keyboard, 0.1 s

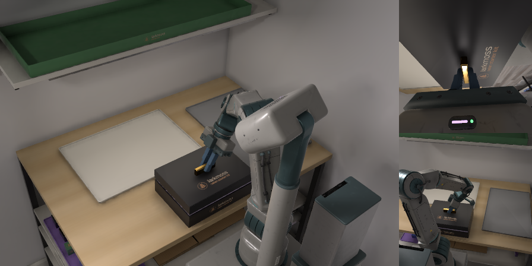R 66 1021 1081, -36 89 -27, 60 0 -80, 13. Base. Camera 1145, 3 63 77, 100 -4 0

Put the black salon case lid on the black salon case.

> f1 w1 x13
